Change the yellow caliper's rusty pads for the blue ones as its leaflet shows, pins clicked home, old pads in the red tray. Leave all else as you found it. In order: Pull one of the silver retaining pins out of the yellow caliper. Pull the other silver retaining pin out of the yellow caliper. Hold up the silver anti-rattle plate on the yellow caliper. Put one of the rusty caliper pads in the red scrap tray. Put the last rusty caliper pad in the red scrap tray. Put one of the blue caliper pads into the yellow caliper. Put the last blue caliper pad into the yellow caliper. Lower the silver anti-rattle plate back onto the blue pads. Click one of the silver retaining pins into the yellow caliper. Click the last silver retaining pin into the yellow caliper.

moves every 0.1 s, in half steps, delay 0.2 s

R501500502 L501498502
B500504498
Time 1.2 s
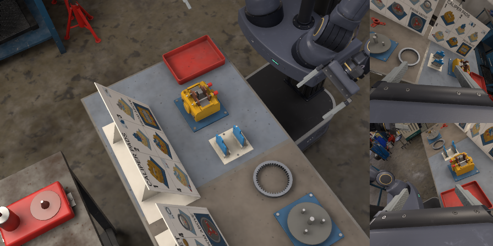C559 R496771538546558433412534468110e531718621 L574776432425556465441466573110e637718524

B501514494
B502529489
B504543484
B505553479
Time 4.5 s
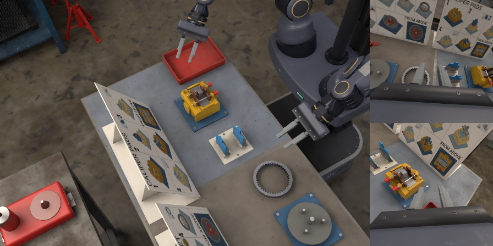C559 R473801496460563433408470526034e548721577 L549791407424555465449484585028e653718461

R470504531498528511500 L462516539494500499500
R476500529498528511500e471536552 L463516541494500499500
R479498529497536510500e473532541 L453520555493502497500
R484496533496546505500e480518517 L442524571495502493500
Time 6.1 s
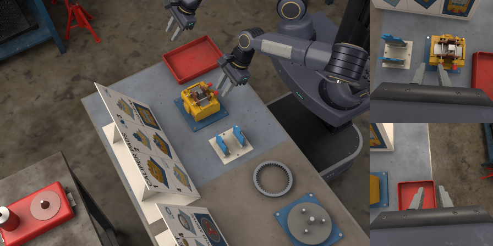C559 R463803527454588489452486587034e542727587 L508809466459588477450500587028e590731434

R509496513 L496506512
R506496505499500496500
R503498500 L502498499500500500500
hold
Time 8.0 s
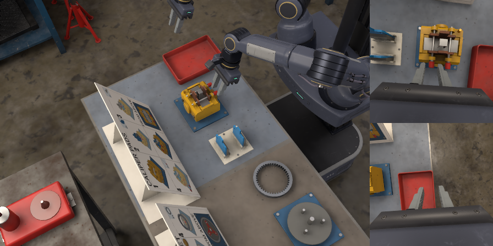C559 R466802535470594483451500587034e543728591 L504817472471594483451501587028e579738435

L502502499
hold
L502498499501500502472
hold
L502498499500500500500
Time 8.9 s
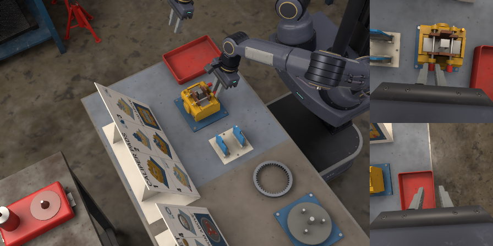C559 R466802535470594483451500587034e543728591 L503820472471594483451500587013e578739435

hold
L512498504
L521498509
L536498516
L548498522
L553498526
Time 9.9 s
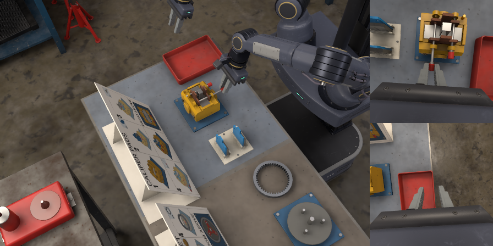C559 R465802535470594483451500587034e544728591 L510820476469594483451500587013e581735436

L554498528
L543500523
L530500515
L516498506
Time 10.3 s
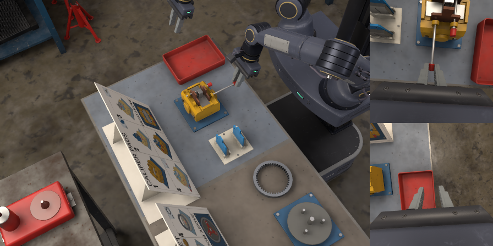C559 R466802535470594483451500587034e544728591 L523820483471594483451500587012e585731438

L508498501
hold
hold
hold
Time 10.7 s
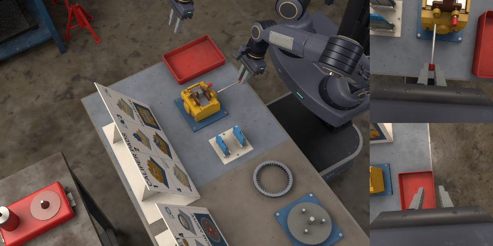C559 R466802535470594483451500587034e543728591 L527820485471594483451500587012e587730439

L503504498500508500500
L505512494500516500500
L509522489502524499500
L511528485502530499500
L512530482500536497500
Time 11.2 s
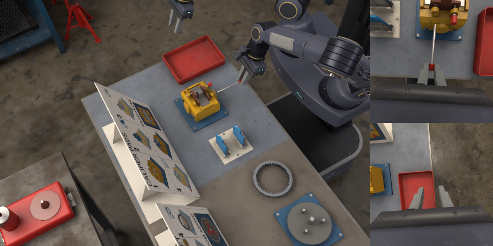C559 R466802535470594483451500587034e543728591 L527821484470594485456501590012e587730438

L513530484500538497500
L513530484500536497500
L513532484502536499500
L513530484502534499500
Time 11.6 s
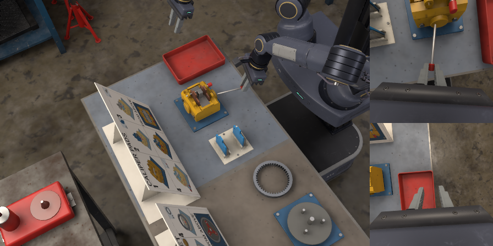C559 R466802535470594483451500587034e543728591 L528827481469595492475501597012e589733432

L512530486502532499500
L510528490500524500500
L507528493500516500500
L505524497
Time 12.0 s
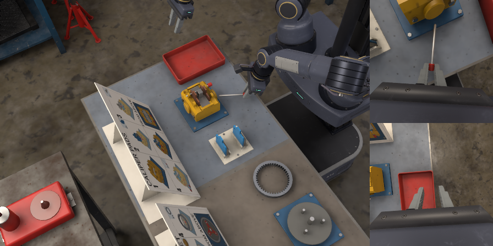C559 R466802535470594483451500587034e543728591 L531834478470595501503500600012e590736426

L502520499
L502512499
L503504500
hold
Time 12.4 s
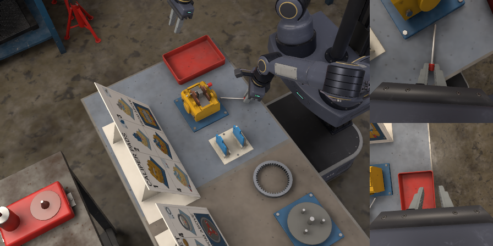C559 R466802535470594483451500587034e543728591 L531839477470595503510500600012e588738424

hold
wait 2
L500498500
hold
hold
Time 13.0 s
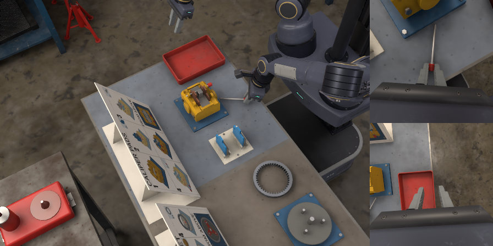C559 R466802535470594483451500587034e543728591 L532840477470595503510500600012e587738425

hold
L503500500500500500516
hold
hold
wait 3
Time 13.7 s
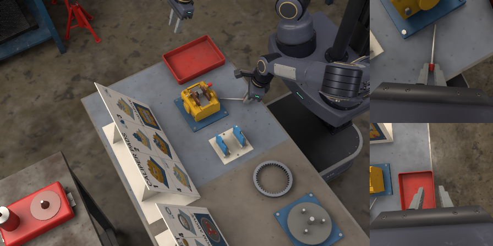C559 R466802535470594483451500587034e543728591 L531840477470595503510500600019e587738425

L502492499
L502482499
L498462501500498500500
L494442502500496500500e526486499
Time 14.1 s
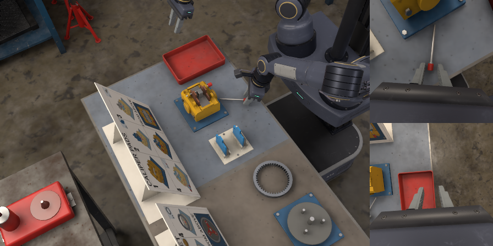C559 R466802535470594483451500587034e543728591 L531839477470595503510500600028e587738425

L479432505498488501500e516486506
L459438507498476501500
L445450512500466503500
L440464513500464503500
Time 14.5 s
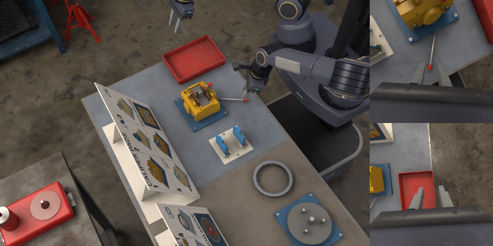C559 R466802535470594483451500587034e543728591 L528828478470595501503501600028e592735425

L439468514500464503500
L440470513500464503500
L443472513500464503500
L443472513500464503500
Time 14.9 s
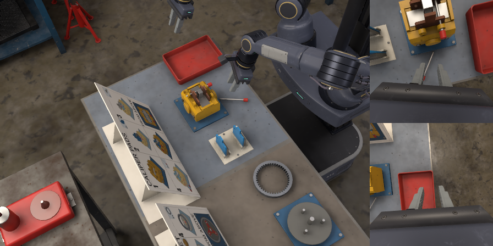C559 R466802535470594483451500587034e543728591 L517821480469595494481501598028e585735431

L448478510500470503500
L457486506500476503500
L468500500500484503500
L477514495
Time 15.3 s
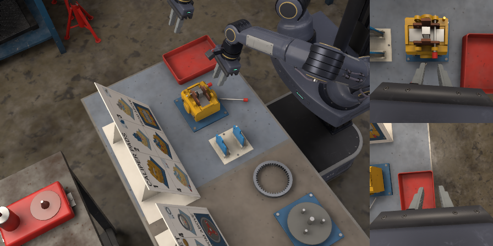C559 R466802535470594483451500587034e543728591 L504816483471595486456500590028e577737439

L483522493
L487522492
L494514495500498500500
hold
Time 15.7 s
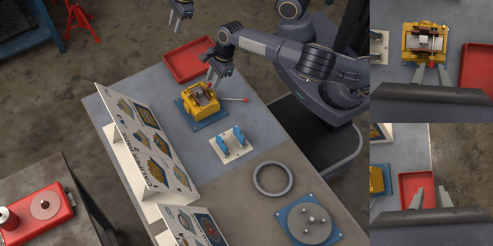C559 R466802535470594483451500587034e543728591 L499819482471594484452500588028e573740442

L502500499
hold
L502498499500502500472
hold
hold
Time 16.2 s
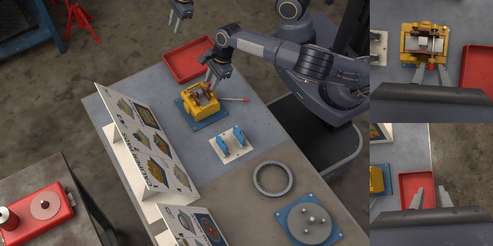C559 R466802535470594483451500587034e543728591 L498820481471594484451500587028e571741442

hold
hold
hold
hold
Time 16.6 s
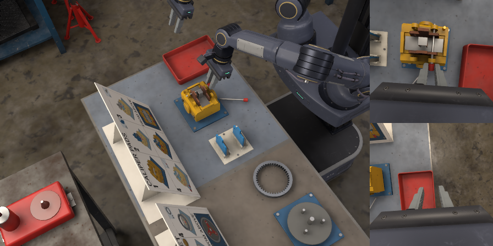C559 R466802535470594483451500587034e543728591 L498820481471594484452500588014e571741442

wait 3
L511500505
L521498509
L537498518500500500500
L547498525
L551498527
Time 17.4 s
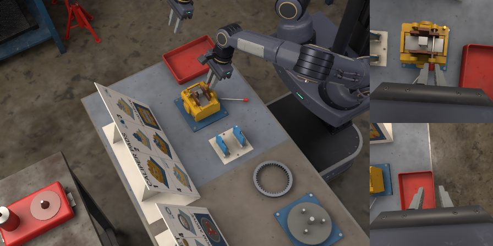C559 R465802535470594483451500587034e543728591 L498820481471594483451500587013e572740442

L554498528
L557496528
L559496532
L562498532
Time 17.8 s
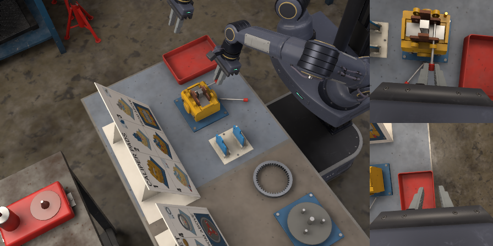C559 R465802535470594483451500587034e544728591 L506820485470594483451500587012e575737443

L557498528
L545500522
L529498514
L516500506
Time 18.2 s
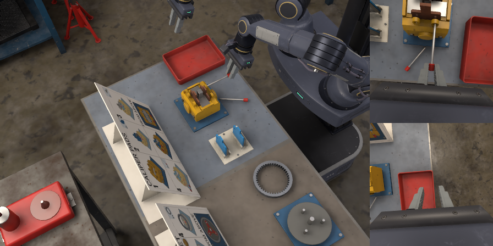C559 R466802535470594483451500587034e544728591 L518820492471594483451500587012e579733445

hold
hold
hold
L503504498500508500500
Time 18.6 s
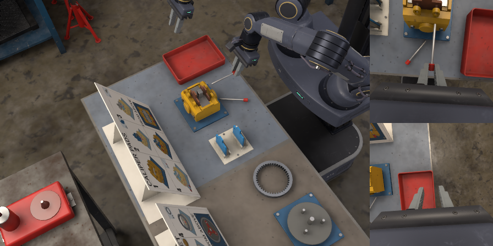C559 R466802535470594483451500587034e543728591 L521820494471594484452500587012e580732446

L505512497500516500500
L507522493502526499500
L509526489502532499500
L509530489500534497500e497516465
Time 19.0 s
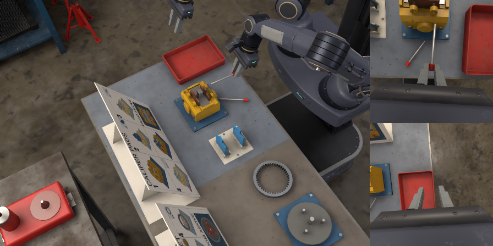C559 R466802535470594483451500587034e543728591 L522822494470594486458501591012e580732445

L509530489500534497500
L510530490500534497500
L510530490502536499500
L510530490502536499500
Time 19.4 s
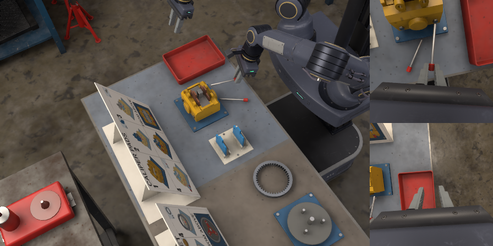C559 R465802535470594483451500587034e543728591 L523829491470595494481501598012e579735439

L509530489502532499500
L509530491499524498500
L507528495499516498500
L503524498
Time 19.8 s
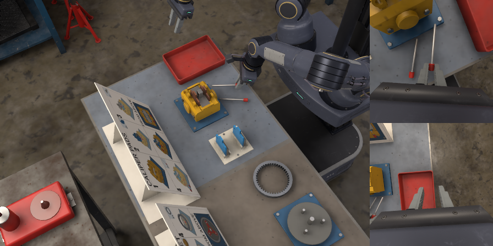C559 R466802535470594483451500587034e543728591 L524835489470595502505500600012e579739433

L503520498
L502512499
hold
hold
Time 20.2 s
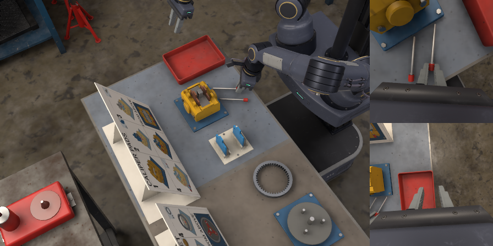C559 R466802535470594483451500587034e543728591 L525840489471596503510500599012e577741432

hold
L502498499501500502519
hold
L504498499500500500500
L503498500
hold
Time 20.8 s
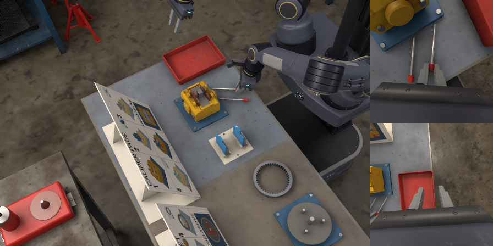C559 R466802535470594483451500587034e543728591 L525840489471596503510500599012e577741432

hold
L502492499
L502482499
L499464498501494502500
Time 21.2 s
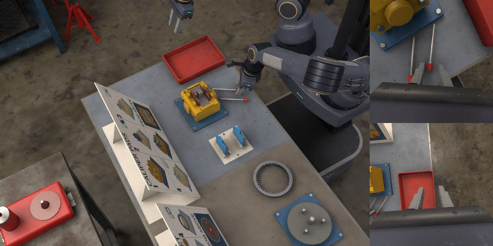C559 R466802535470594483451500587034e543728591 L525840489471596503510500599031e577741432

L492448496500482503500
L488440494498472504500
L485438493499466506500
L483440493499464506500
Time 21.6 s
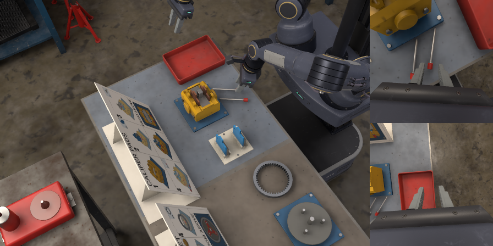C559 R466802535470594483451500587034e543728591 L524834489470595501505500600031e580739432

L481440491499462506500
L479440491499462506500
L474438487499462506500
L461442479498464504500
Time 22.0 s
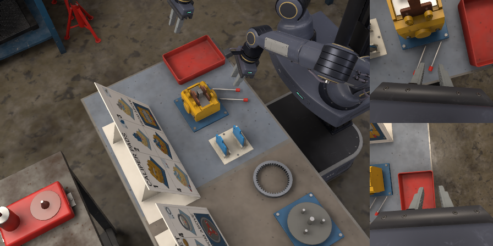C559 R466802535470594483451500587034e543728591 L520822487467594493480501598031e584733436

L440446467498468504500e481508508
L423460457500478503500
L413478449
L414490451
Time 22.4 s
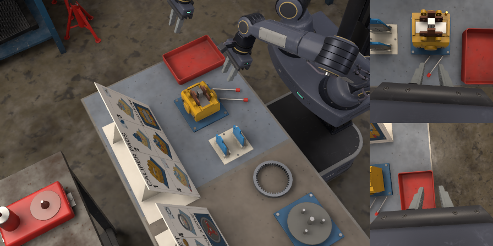C559 R466802535470594483451500587034e543728591 L513811484467593484458501591031e584732440

L424496456
L444504466
L462514478
L479524488
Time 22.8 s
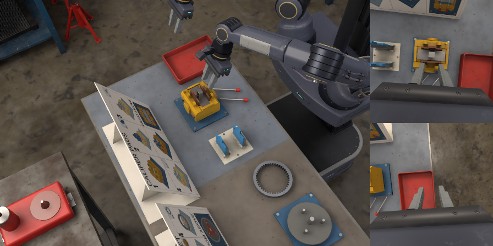C559 R465802535470594483451500587034e543728591 L494807473468593482452500588031e576738439

L493534493
L500536497
L503532500
L503520500
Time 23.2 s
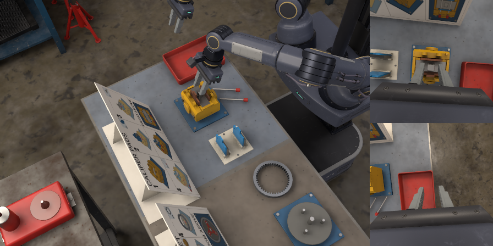C559 R466802535470594483451500587034e544728591 L488811470468593482452500588031e572742439

hold
L504500499
hold
L503498500500498500469
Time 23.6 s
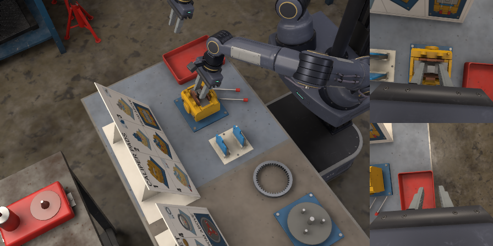C559 R466802535470594483451500587034e544728591 L488816470468593482452500588031e571743438

L502498499
hold
hold
hold
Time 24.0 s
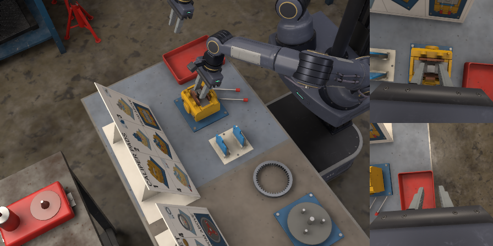C559 R466802535470594483451500587034e543728591 L488816470468593482451500587031e571743439

hold
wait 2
L503486500
L503472500
L503456500
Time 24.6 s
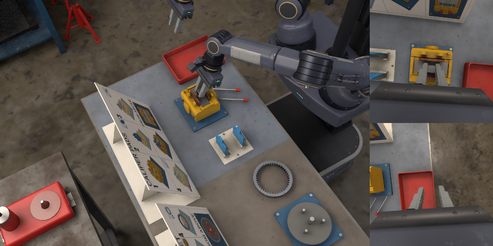C559 R466802535470594483451500587034e543728591 L488816470468593482451500587017e571743439

L503446498
L505442494
L510444486
L520460469
